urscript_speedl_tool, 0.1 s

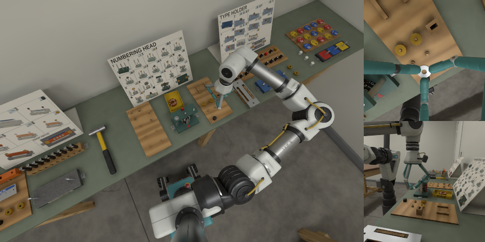R 191 782 415, 0 100 1, 81 0 -58, 16, tips 0 -14 167, 13 8 167, -13 7 167. Camera 868, 0 93 36, 100 0 0

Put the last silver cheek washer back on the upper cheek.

speedl(in_tool([-0.111, -0.069, -0.060, 0.01, 0.00, -0.35]), a=5)
rq_move(253)
set_thumb([0.000, 0.000, 0.000])
set_index([0.000, 0.000, 0.000])
set_middle([0.000, 0.000, 0.000])
